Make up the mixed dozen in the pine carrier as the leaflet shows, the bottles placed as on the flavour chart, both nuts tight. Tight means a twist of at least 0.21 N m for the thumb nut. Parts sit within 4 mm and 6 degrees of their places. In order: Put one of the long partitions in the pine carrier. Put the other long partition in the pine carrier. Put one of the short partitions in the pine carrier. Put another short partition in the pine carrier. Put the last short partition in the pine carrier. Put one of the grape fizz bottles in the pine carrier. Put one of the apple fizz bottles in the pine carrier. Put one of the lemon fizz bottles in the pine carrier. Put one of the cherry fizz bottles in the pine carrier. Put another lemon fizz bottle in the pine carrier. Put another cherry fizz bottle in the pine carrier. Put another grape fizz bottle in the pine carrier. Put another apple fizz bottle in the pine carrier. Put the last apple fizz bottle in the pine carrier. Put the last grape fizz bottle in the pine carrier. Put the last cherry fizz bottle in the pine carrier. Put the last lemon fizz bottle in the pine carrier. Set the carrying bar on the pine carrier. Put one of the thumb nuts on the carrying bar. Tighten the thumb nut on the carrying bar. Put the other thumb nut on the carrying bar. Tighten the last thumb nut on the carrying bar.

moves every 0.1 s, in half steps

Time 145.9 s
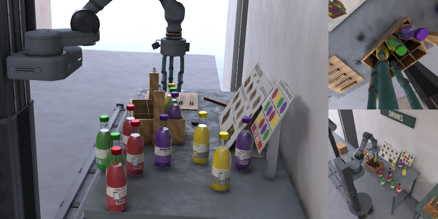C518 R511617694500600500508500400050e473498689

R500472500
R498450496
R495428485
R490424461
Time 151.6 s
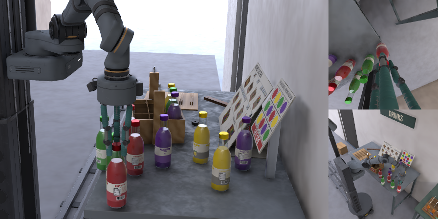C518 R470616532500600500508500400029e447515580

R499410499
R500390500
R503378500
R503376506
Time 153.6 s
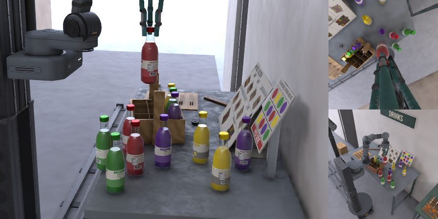C518 R490549622500600499508499400029e438481646

R527488622
R526490621
R526492621
R527494622
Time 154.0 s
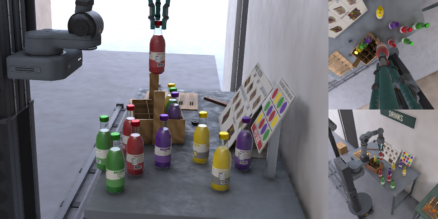C518 R496548649500600500508500400029e439480658

R527498622
R527502622
R526504621
R527510620
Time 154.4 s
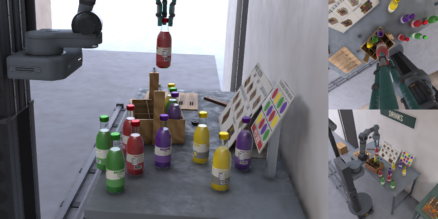C518 R503549676500600500508500400029e444481669

R526518618
R526528615500500500500
R526540612
R524560597
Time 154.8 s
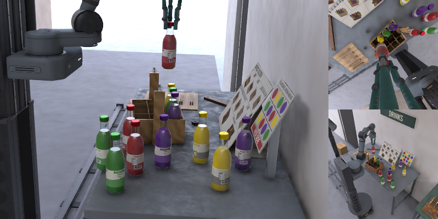C518 R508557701499600499508499400029e452484682

R516584573
R510598542
R505600515
R501590499
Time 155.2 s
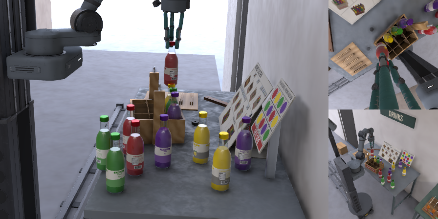C518 R510579710500600500508500400029e457487690

R500570494
R498546496
R498526496
R500508497
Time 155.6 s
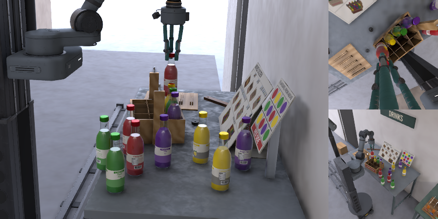C518 R510588710500600500508500400029e461489691

R500500497
hold
hold
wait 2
R497508500
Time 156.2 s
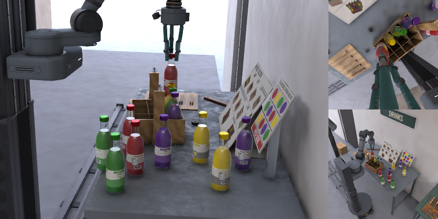C518 R510589710500600500508500400029e461489691

R494520500
R494520500
R499514499
R499510499
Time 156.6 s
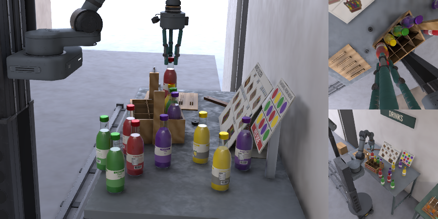C518 R510593710500600500508500400029e462490692

R499510499
R500512500
R500518500
R500524500
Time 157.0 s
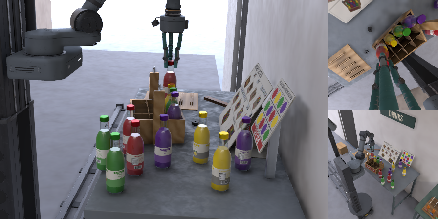C518 R510596710500600500508500400029e464491692

R497530500
R497538500
R499546499
R500550500
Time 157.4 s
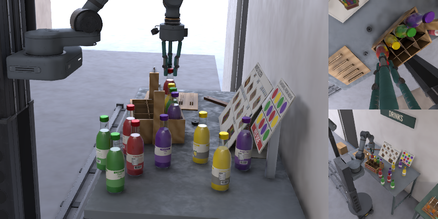C518 R510606710500600500508500400029e468494694

R500546500
R499536499
R499528499
R499518499
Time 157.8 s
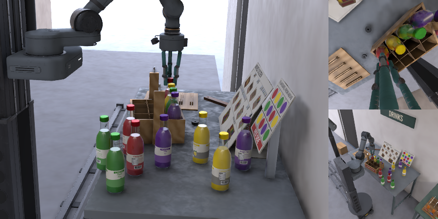C518 R510615710500600500508500400029e472498696

R500508500
hold
hold
R500498500
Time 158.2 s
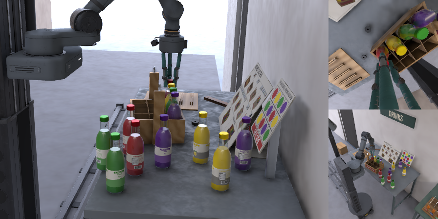C518 R510616710500600500508500400029e473499696

hold
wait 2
R500500500500500500521
hold
hold
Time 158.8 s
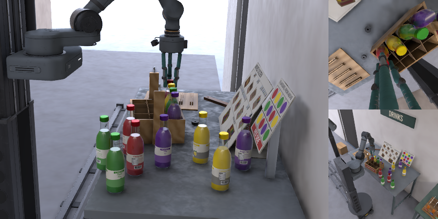C518 R510616710500600500508500400035e473499696

hold
hold
hold
R500492500
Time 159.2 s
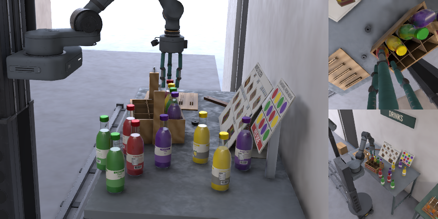C518 R510616710500600500508500400050e473499696

R499472499
R500448494
R504430484
R510432460
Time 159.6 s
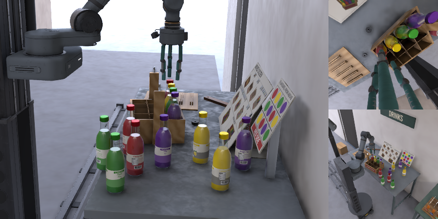C518 R510606708500600500508500400050e468494693

R521456423
R528480395
R532492382
R531496380
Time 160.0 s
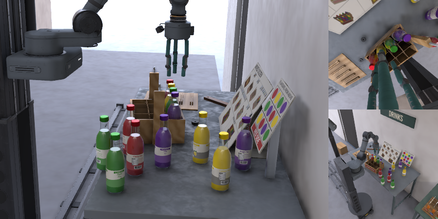C518 R515600691500600500508500400050e468491680

R529498382
R531500383
R531502383
R531504383
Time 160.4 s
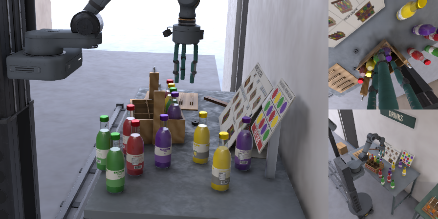C518 R522599661500600500508500400050e473493664

R529504385
R531506383
R531508383
R530512387
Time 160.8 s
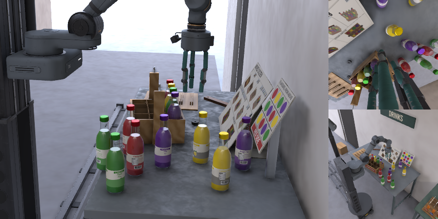C518 R529601635499600500508500400050e479499648

R527514396
R523518412500500497500
R518522434
R513522457
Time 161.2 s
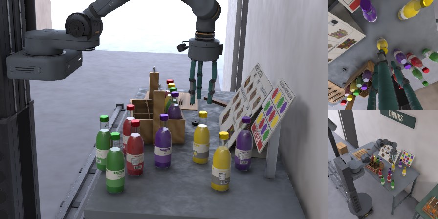C518 R533605615500600501508501400050e483507635

R508516480
R503510494
hold
hold
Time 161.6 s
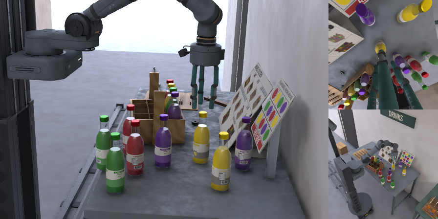C518 R534607612500600500508500400050e484509633

R501500501
hold
hold
hold
R501516501
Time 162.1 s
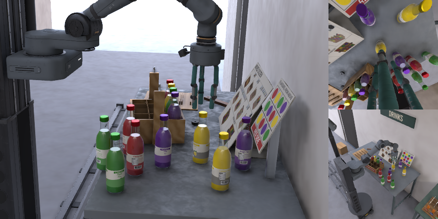C518 R535607613500600500508500400050e484509633

R504536501
R507546501
R507546501
R504536501
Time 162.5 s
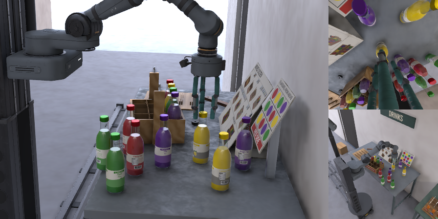C518 R536617613500600500508500400050e488514632

R501522501
R503508500
R500504500
hold
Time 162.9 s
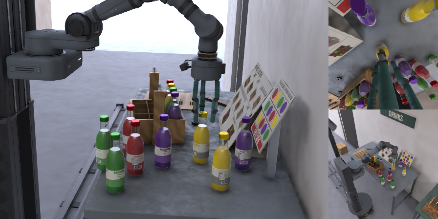C518 R536619613500600500508500400050e489516632

hold
R500498500500500500460
R500498500500500500460
R500500500500500500460
R500500500500500500460
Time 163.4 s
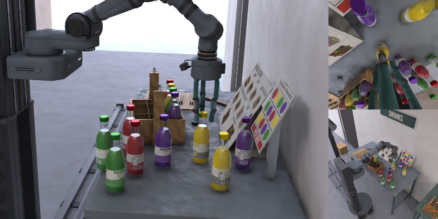C518 R536619613500600500508500400038e489516632

R500500500500500500461
hold
hold
hold
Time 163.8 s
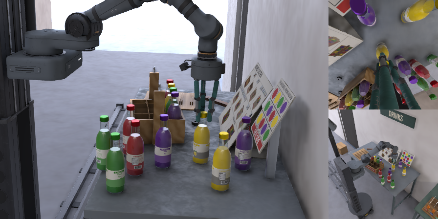C518 R536619613500600500508500400029e489516632

R500496500
R500478500
R499452501
R490426513
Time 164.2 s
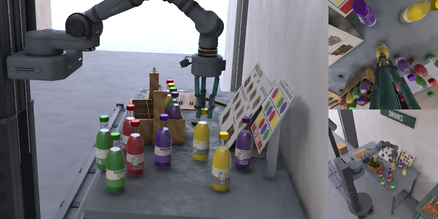C518 R536615613500600500508500400029e487513633

R479410525
R470400540
R462398549
R458398553
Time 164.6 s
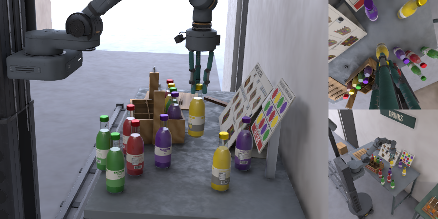C518 R530594621501600500508500400029e477499639

R456400555
R455402556
R455402559
R454404561
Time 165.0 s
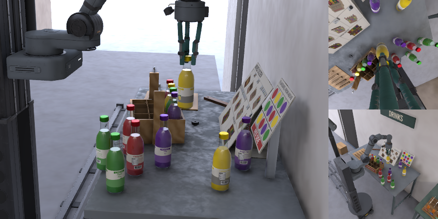C518 R521575631501600500508500400029e464488648

R452406562
R451408561
R451408564
R449412565
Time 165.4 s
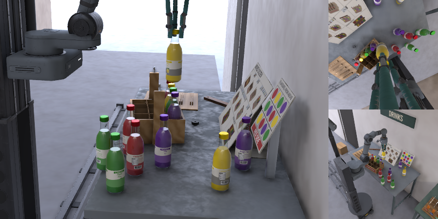C518 R509552647500600500508499400029e451483656

R449422568
R452458562
R459504552
R475558529
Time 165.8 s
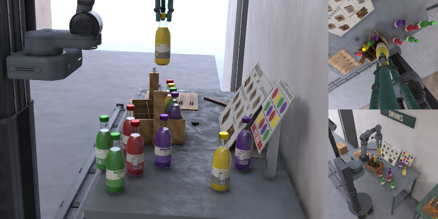C518 R499544660501600500508499400029e441481662

R493598507
R501614499e510500512
R501616499
R499608501
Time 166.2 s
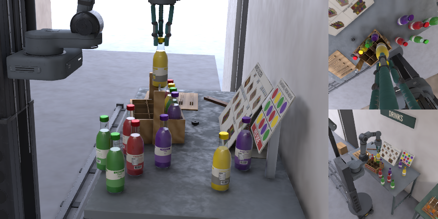C518 R499568661501600500508500400029e441481664

R497594500
R499574499
R499556499
R499534499
